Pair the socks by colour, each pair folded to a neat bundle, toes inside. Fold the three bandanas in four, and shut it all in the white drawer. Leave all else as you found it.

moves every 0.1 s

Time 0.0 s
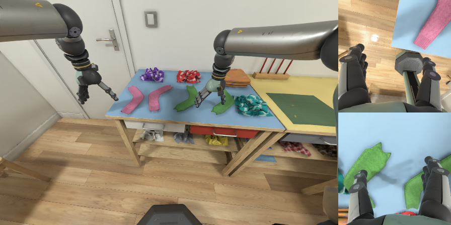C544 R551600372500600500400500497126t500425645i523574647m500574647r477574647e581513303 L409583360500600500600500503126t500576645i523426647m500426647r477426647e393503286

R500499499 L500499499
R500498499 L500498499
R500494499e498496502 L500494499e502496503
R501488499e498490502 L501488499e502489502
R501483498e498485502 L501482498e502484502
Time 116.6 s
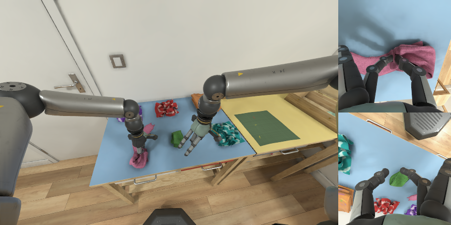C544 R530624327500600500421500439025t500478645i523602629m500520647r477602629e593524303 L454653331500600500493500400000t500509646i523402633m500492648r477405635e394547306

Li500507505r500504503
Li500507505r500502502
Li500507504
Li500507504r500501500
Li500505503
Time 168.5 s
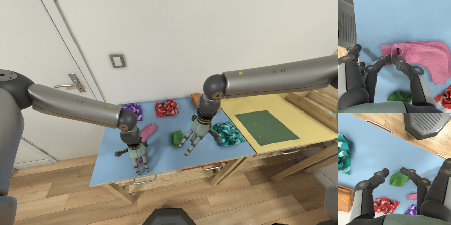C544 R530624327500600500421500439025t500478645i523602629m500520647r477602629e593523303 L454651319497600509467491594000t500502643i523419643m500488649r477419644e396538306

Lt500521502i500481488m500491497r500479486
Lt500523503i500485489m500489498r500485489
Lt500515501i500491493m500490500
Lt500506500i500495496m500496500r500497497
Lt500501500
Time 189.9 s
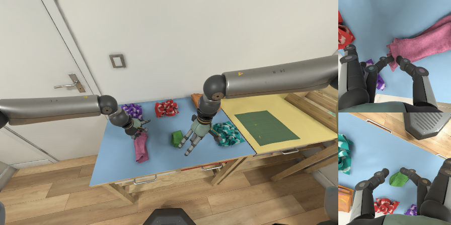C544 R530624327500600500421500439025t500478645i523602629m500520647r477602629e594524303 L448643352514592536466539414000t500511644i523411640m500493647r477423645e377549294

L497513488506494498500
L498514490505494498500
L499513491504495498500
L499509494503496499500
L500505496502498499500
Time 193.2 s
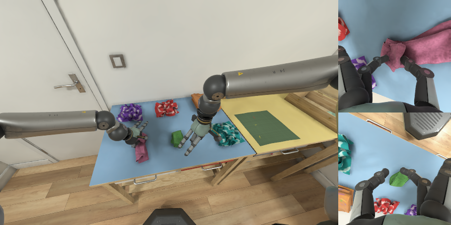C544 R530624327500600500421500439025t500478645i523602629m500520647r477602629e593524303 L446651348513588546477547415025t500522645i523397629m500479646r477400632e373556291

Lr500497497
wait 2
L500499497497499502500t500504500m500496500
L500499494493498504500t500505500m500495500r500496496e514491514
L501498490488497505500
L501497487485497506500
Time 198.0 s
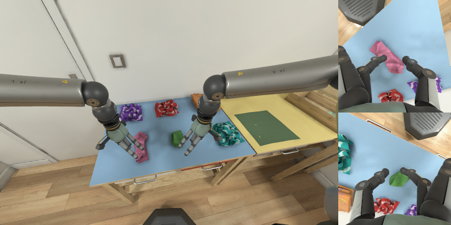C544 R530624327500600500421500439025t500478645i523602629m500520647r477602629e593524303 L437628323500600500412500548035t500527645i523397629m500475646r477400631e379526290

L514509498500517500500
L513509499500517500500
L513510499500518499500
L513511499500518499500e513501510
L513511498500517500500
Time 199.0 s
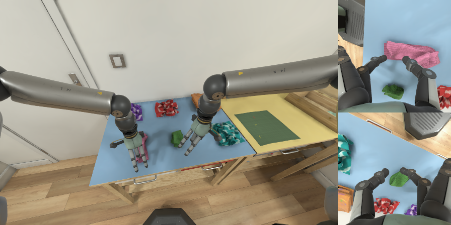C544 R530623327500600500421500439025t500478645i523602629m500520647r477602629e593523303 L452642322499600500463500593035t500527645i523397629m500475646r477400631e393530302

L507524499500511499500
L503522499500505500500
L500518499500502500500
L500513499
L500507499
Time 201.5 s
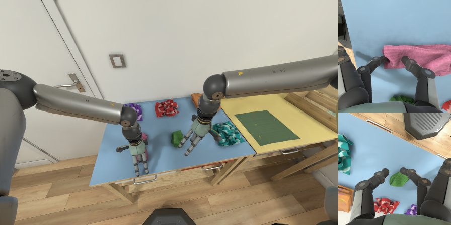C544 R530624327500600500421500439025t500478645i523602629m500520647r477602629e593523303 L454655323500600501473499596029t500525645i523397629m500477646r477398629e396539306

Lt500496500m500505500
Lt500496500m500505500
Lt500496500m500505500
Lt500496500m500505500
Lt500496500m500505500
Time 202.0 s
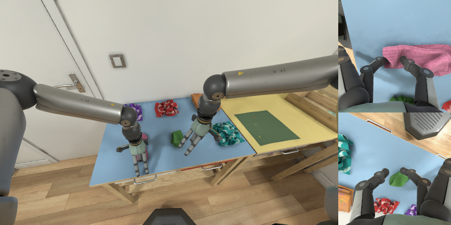C544 R530624327500600500421500439025t500478645i523602629m500520647r477602629e593523303 L454655323500600501473499596018t500521644i523397629m500484647r477397629e396539306

Lt500496500m500505500
Lm500505500
Lt500496501m500505500
Lm500505500
Lt500496501m500505500
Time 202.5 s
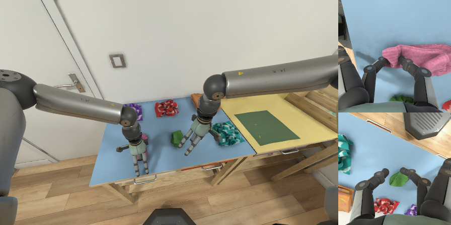C544 R530623327500600500421500439025t500478645i523602629m500520647r477602629e593523303 L454655323500600501473499596009t500517645i523397629m500491647r477397629e396539306

Lt500495500m500506500
Lt500499500m500506500
Lm500507500
Lt500494498m500510496
Lt500481492i500503502m500526484r500505504
L499502498t500470484i500506505m500539469r500506505
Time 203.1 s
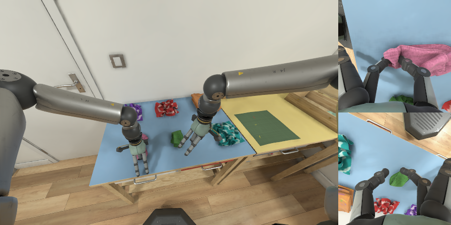C544 R530624327500600500421500439025t500478645i523602629m500520647r477602629e593523303 L454655323500600501473499596001t500515645i523398630m500496647r477398630e396539306

Lt500467481i500506505m500542464r500506505
Li500506505r500506505
Li500506505r500506505
Li500507505r500507505
L500502498i500507504r500507504
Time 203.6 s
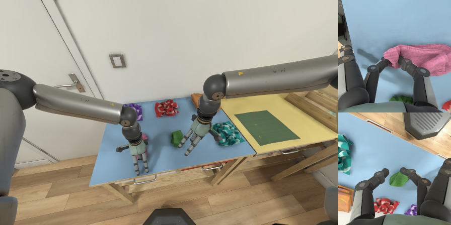C544 R530623327500600500421500439025t500478645i523602629m500520647r477602629e593523303 L454655323500600500473500596000t500514645i523408638m500496647r477408638e396539306

Li500504503r500505503
Li500505503r500506504
Li500505503r500507504
Li500502501r500505502
Li500502501r500501501
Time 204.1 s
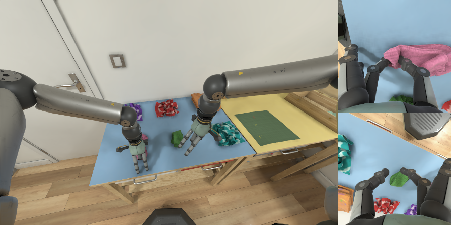C544 R530623327500600500421500439025t500478645i523602629m500520647r477602629e593523303 L454655323500600500473499596000t500514645i523415642m500496647r477418644e396539306

L499503498i500502501r500502501
hold
L500502498i500502501r500499499
Li500502501r500500499
Lr500501500
Lr500503501
Li500501500r500503501
hold
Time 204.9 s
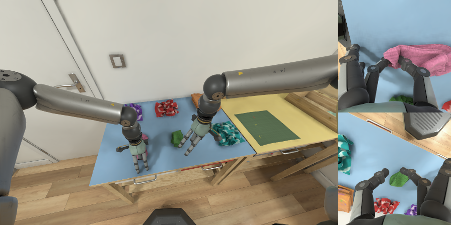C544 R530624327500600500421500439025t500478645i523602629m500520647r477602629e593523303 L454655323500600500473499596000t500514645i523419644m500496647r477422645e396539306

Li500502500
L500499499500500500500i500503501
L499497499
L499494499
L499488501
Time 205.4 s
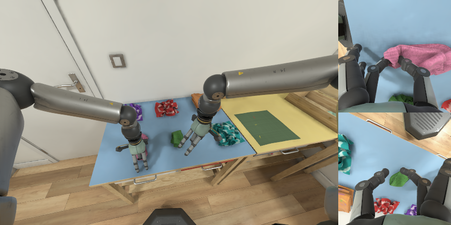C544 R530623327500600500421500439025t500478645i523602629m500520647r477602629e593523303 L453653322500600500473500596000t500514645i523422645m500496647r477423645e396538306

L499484503499500500500
L499483504
L498484505499501500500
L498484507498501499500
L498485508496501499500
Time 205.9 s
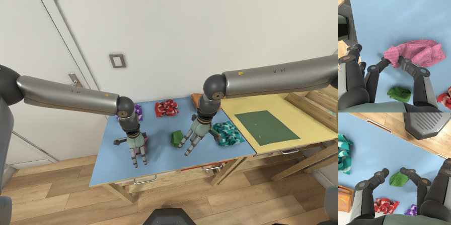C544 R530623327500600500421500439025t500478645i523602629m500520647r477602629e593523303 L453644326501600497474503597000t500514645i523422645m500496647r477423645e394533304

L498486510495502499500
L498487512495502499500
L497488514495502499500
L498489514495502499500
L498491512496501500500
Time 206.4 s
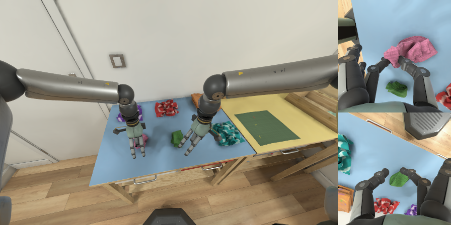C544 R530623327500600500421500439025t500478645i523602629m500520647r477602629e593523303 L451638333502599487478513597000t500514645i523422645m500496647r477423645e396531304

L498494509498501500500
L499497504
hold
L500499499500500500500
hold
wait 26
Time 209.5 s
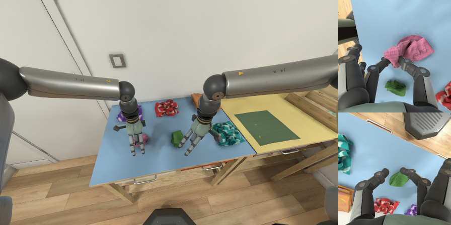C544 R530623327500600500421500439025t500478645i523602629m500520647r477602629e593523303 L451637335502599486479514597000t500514645i523422645m500496647r477423645e397530304

L499500503499500500500e506498502
L499500507498501499500
L498500510496502499500
L497501512495502499500
L497502514495501499500
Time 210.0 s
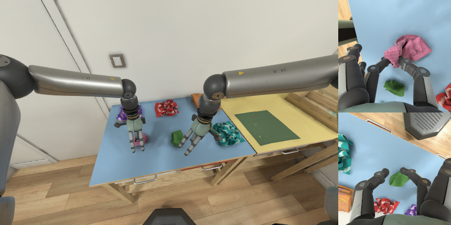C544 R530623327500600500421500439025t500478645i523602629m500520647r477602629e593523303 L450637340503598481481520596000t500514645i523422645m500496647r477423645e401530306

L497502513496501499500
L497503512496502499500
L497503511495502499500
L497504511495502499500
L498505510496501499500
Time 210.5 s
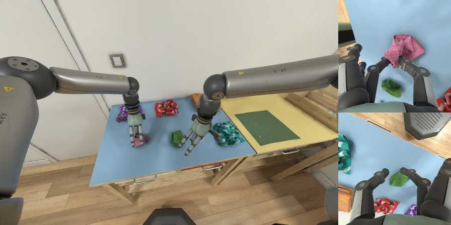C544 R530623327500600500421500439025t500478645i523602629m500520647r477602629e593523302 L448639347505596471485529594000t500514645i523422645m500496647r477423645e409533310

L498508509497501499500
L498509509497501499500
L498510509497501499500
L498511508497502499500e519520508
L498510506497501499500
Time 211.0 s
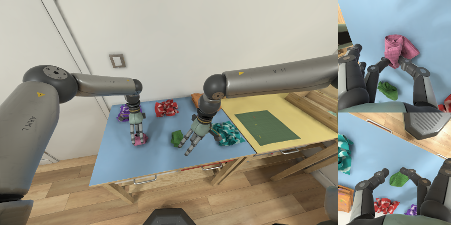C544 R530623327500600500421500439025t500478645i523602629m500520647r477602629e593523302 L447645352506594465488535593000t500514645i523422645m500496647r477423645e418540314

L499508503498500499500
L499504500
hold
hold
L500499499
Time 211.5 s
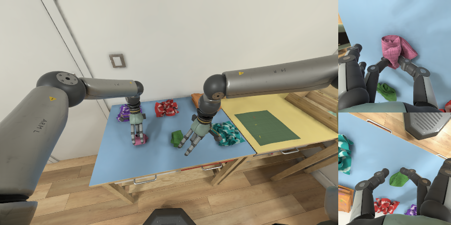C544 R530623327500600500421500439025t500478645i523602629m500520647r477602629e593523302 L447647353506593463488537592000t500514645i523422645m500496647r477423645e420543315

hold
L499501500505501501500
L499503500511501502500
L499503501514500502500
L500502501513500502500
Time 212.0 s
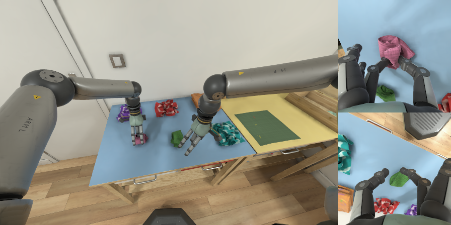C544 R530623327500600500421500439025t500478645i523602629m500520647r477602629e593523302 L447648354504597475488525596000t500514645i523422645m500496647r477423645e412541312

L500501501508500501500
L501500500
hold
hold
hold
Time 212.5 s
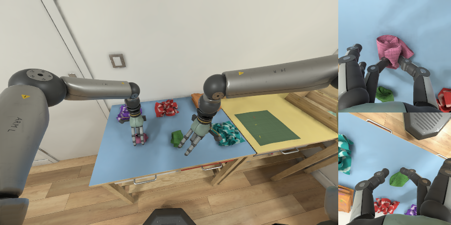C544 R530623327500600500421500439025t500478645i523602629m500520647r477602629e593523302 L447649355503598482488518598000t500514645i523422645m500496647r477423645e409540311

hold
L499499498
L499499498
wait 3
Lt500472484i500498499m500539469r500497499
Lt500485493i500489494m500520486r500489495
Lt500501499i500479487m500494498r500480488
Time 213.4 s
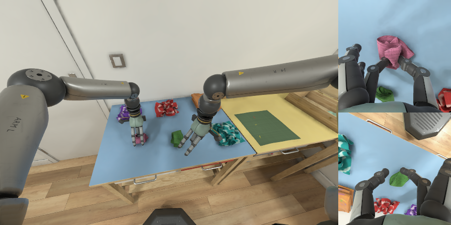C544 R530623327500600500421500439025t500478645i523602629m500520647r477602629e593523302 L447649354503598482487518598001t500514645i523419643m500495647r477419643e409540311

Lt500508501i500483489m500485500r500482488
Lt500510501i500488492m500484500r500487491
Lt500509501i500493495m500487501r500492493
Lt500504500i500495496m500495500
Lt500501500i500498498r500498498
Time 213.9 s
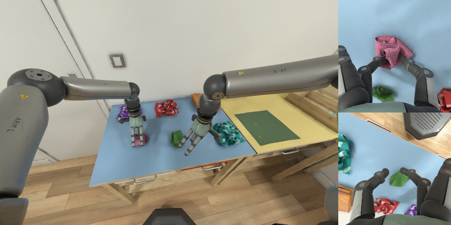C544 R530623327500600500421500439025t500478645i523602629m500520647r477602629e593523302 L447649354503598482488518598026t500522645i523398630m500479646r477399630e409540311

Lm500501500
Lt500499500
Lt500495499i500500499m500506499r500502502
Lt500492498i500502502m500510497r500505504
Li500505504r500506505
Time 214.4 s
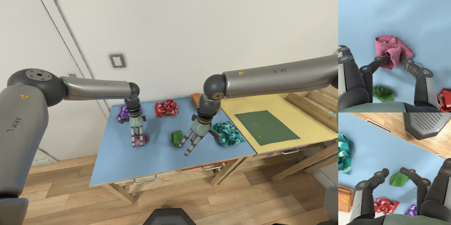C544 R530623327500600500421500439025t500478645i523602629m500520647r477602629e593523302 L447649354503598482488518598017t500519644i523402633m500484645r477399631e409540311

Lt500496499i500505504m500504499r500506505
Li500503502m500499501r500506505
Lt500500501r500506504
Li500499499m500498501
Li500500499m500498501r500501500
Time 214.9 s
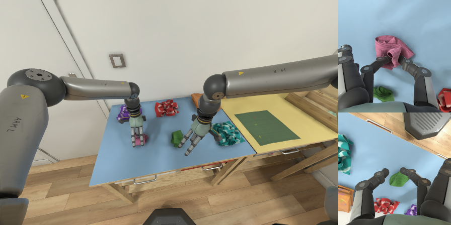C544 R530623327500600500421500439025t500478645i523602629m500520647r477602629e593523302 L447649354503598482488518598012t500516644i523406636m500486645r477409638e409540311

Li500499499r500497498
Li500498498r500495497
Li500497498r500495497
Li500497498r500496497
Li500497498
Li500498498r500498498
L499500501i500498499
L499499505501500500500m500499501r500498499
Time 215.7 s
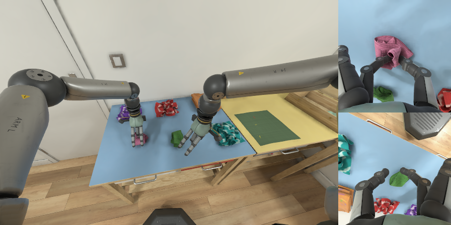C544 R530623327500600500421500439025t500478645i523602629m500520647r477602629e593523302 L446649355503598482487518598013t500516644i523401632m500485646r477401632e409540311

L499499511i500499499
L498498516e512510505
L497497520r500499499e514513506
L496497522501500501500
L496496521502500501500
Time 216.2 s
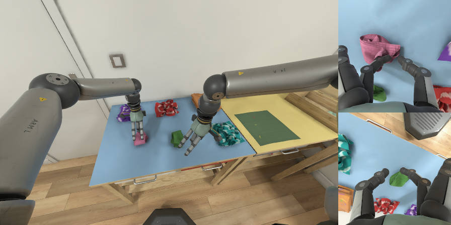C544 R530623327500600500421500439025t500478645i523602629m500520647r477602629e593523302 L445648366502599483488517598014t500516644i523400631m500484647r477400632e416544314

L498494515t500503500i500497498m500499500r500497497
L497489509503499500500t500506500m500495500
L496483504504498501500r500496496
L495479501504498501500m500497500
L494476499504499501500
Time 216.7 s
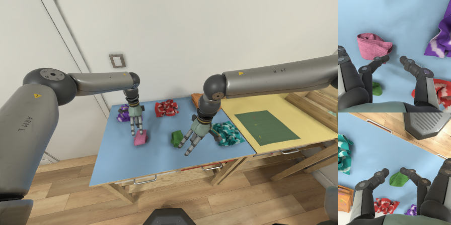C544 R530623327500600500421500439025t500478645i523602629m500520647r477602629e593523302 L443640370501599489485511598023t500521645i523397629m500480647r477400632e416541313

L493475499504499501500
L493480497503498500500
L492484496503498500500
L491486496502498501500
L491488494501497501500
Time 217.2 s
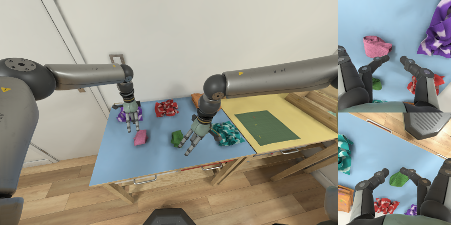C544 R530623327500600500421500439025t500478645i523602629m500520647r477602629e594523302 L438631369500600495481505598024t500522645i523397629m500480647r477400632e408534309

L490488492501497500500
L489489490501497500500
L487489489501497500500
L487490488501497500500e487490491
L486491486501497500500e487489490
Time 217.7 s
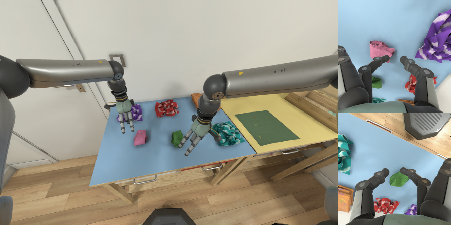C544 R530623327500600500421500439025t500478645i523602629m500520647r477602629e594523302 L432625364501600497476503597024t500522645i523397629m500480647r477400632e399529304

L486491484501497501500
L484492483501497501500
L483493482501498500500
L482494480501497500500
L482495479501497500500
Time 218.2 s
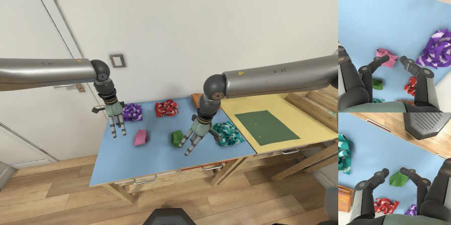C544 R530623327500600500421500439025t500478645i523602629m500520647r477602629e594523302 L423622354500600499470501595024t500522645i523397629m500480647r477400632e387525296

L482496478501497500500
L483497479
L486498483500498501500
L492499489
L497499495
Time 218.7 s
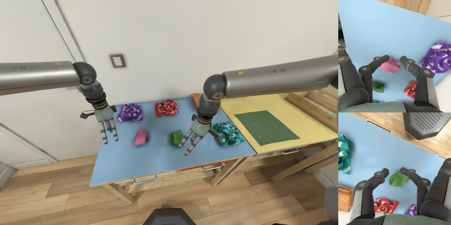C544 R530623327500600500421500439025t500478645i523602629m500520647r477602629e594523303 L416621346500600500467500594024t500522645i523397629m500480647r477400632e377526288

L500499499500500500500
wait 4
L501499499
hold
hold
hold
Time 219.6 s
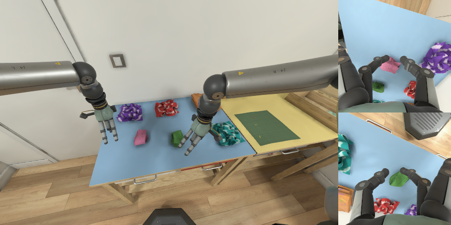C544 R530623327500600500421500439025t500478645i523602629m500520647r477602629e594523303 L416621346500600500467500594024t500522645i523397629m500480647r477400632e377526288

B498499501
B492494502
L501498498 B483488505
B473481508
B465476510
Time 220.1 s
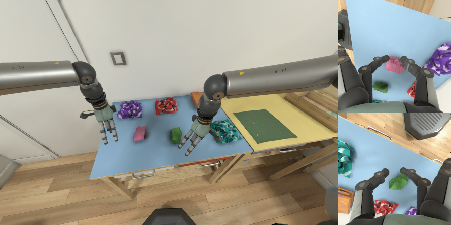C544 R530623326500600500421500439025t500478645i523602629m500520647r477602629e594523303 L416621345500600500467500594024t500522645i523397629m500480647r477400632e376525288

B459471512
B454467514
B450464515
B449463515
B446461516
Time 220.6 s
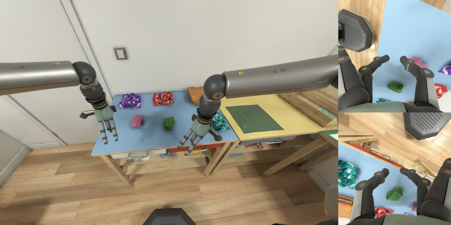C544 R530623327500600500421500439025t500478645i523602629m500520647r477602629e592523304 L416621346500600500467500594024t500522645i523397629m500480647r477400632e375526291

B447463516
B450465515
B454467514
B460471512
B466476510
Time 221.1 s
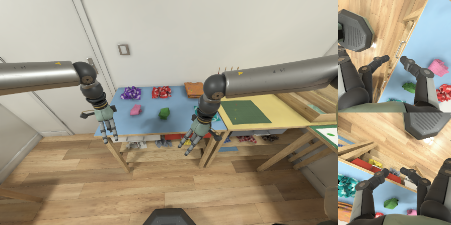C543 R530623328500600500421500439025t500478645i523602629m500520647r477602629e592523305 L415621347500600500467500594024t500522645i523397629m500480647r477400632e375526291

B474481507
B482487505
B491494503
hold
hold
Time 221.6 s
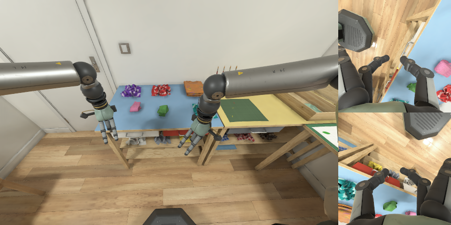C544 R530623328500600500421500439025t500478645i523602629m500520647r477602629e593524303 L416621347500600500467500594024t500522645i523397629m500480647r477400632e377526288

hold
hold
hold
hold
hold
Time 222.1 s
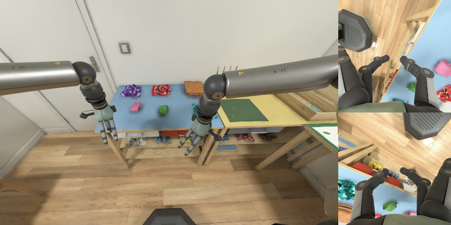C544 R530623327500600500421500439025t500478645i523602629m500520647r477602629e593523303 L416621346500600500467500594024t500522645i523397629m500480647r477400632e377526288

hold
Lt500501501m500499500r500498498
Lt500511504i500505504m500489503r500503502
Lt500527506i500514510m500472505r500512508
Lt500542502i500520513m500456501r500519511
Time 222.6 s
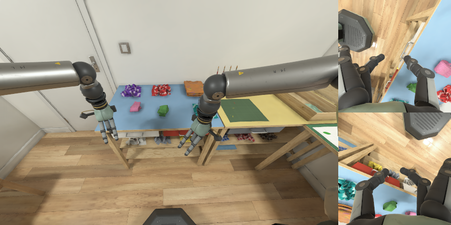C544 R530623327500600500421500439025t500478645i523602629m500520647r477602629e594523303 L416621346500600500467500594058t500537650i523407636m500462651r477411640e377526288

Lt500544497i500523513m500458497r500515508
Lt500532494i500516508m500472495r500507503
Lr500500499
hold
Lt500504499r500496497
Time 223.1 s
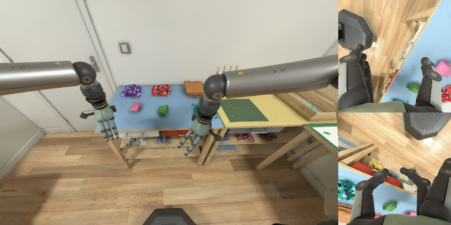C544 R530623327500600500421500439025t500478645i523602629m500520647r477602629e594523303 L416621346500600500467500594126t500574645i523425646m500427647r477427649e377526288

Rt500499501m500501500 Lr500495497
Rt500490504i500495504m500510503r500495504 Lt500501500
Rt500473506i500487510m500528505r500485511
Rt500459502i500481513m500544501r500477514
Rt500456497i500478513m500542497r500477513
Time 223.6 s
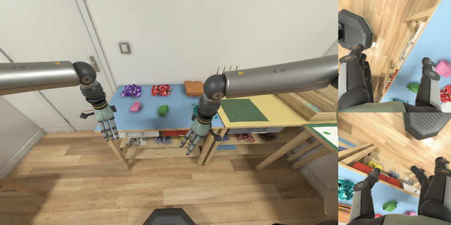C544 R530623327500600500421500439088t500449650i523588640m500554651r477585641e594523303 L416621346500600500467500594126t500576645i523426646m500426647r477427649e377526288

Rt500468495i500483509m500528495
Ri500490504
Rt500491497
Rt500497498
L501500499501500500500t500497500i500503500m500502500r500501498
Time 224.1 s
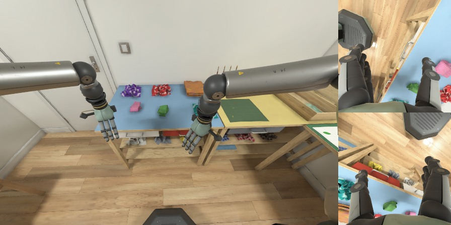C544 R530623327500600500421500439126t500425646i523574647m500574647r477574647e594523303 L416621346500600500467500594126t500576645i523426646m500426647r477427649e377526288

L502502498503501500500t500494500i500507500m500506500r500505498
L503505497505502501500t500491500i500509500m500509500r500509498
L504509497508502501500t500490500i500510500m500510500r500507498
L505511497510502501500t500490500i500510500m500510500r500507499
L505513496510503501500t500492500i500510500m500510500r500508500
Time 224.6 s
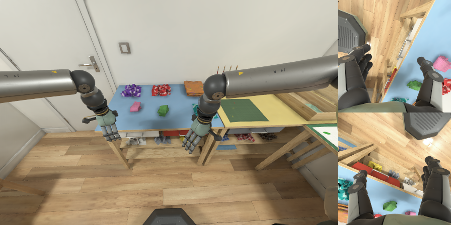C544 R530623327500600500421500439126t500425645i523574647m500574647r477574647e594523303 L418626346498599514471487595104t500562646i523441647m500441647r477439647e373528285

L506513497510503501500t500494500i500511500m500510500r500510500
L506512497510503501500t500494499i500511500m500511500r500511500e491515496
L505512497510503501500t500494499i500511500m500511500r500510500e491517496
L505513498510503501500t500493499i500511500m500511500r500510500e492514496
L505513498511503501500t500492500i500511500m500511500r500511500
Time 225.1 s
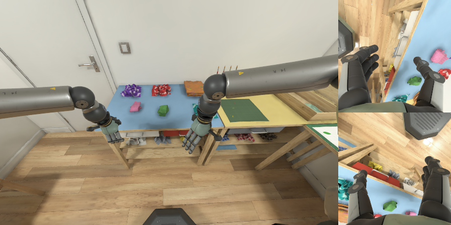C544 R530623327500600500421500439126t500425645i523574647m500574647r477574647e594523303 L420633345497595532476468592079t500554645i523457647m500457647r477455647e368535282

L505514497511503501500t500491500i500512500m500511500r500511500
L505514497510503501500t500490500i500512500m500511500r500511500
L505514498510503501500t500490500i500512500m500512500r500511500
L505513498511503501500t500490500i500511500m500512500r500512500e493520496
L505513498511503501500t500490500i500505500m500506500r500507500e492524495
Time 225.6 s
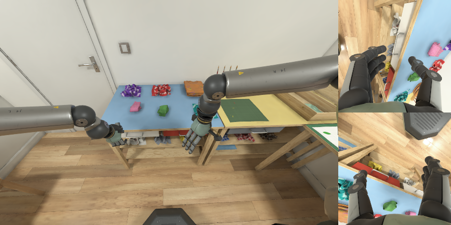C544 R530623327500600500421500439126t500425645i523574647m500574647r477574647e594523303 L423641345497587550483450585049t500541645i523474647m500474647r477471647e365543280

L505514498511503501500t500489500i500504500m500505500r500506500
L505514499511503500500t500489500r500505500
L505514499510503500500t500488500e491523490
L505515498510503501500t500494499i500504499m500504499r500505499e491527488
L505515499511502501500t500499500i500501500m500500499r500501500e492526488
